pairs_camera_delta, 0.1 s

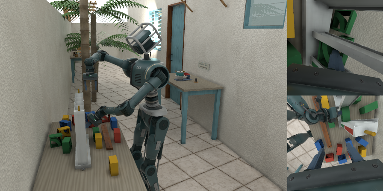R -420 -56 1858, 0 96 27, -96 7 -26, 64. L -462 253 1814, -76 65 -4, -60 -71 -36, 0. Base. Camera 865, 0 -96 -27

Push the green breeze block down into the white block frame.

R: position x=+10 y=+50 z=+30 rotation rx=+0.2 ry=-0.4 rz=-0.6 | L: position x=+0 y=+23 z=+6 rotation rx=+0.5 ry=+0.2 rz=-0.8 | base forward=+0 left=+0 turn_left=+0.0
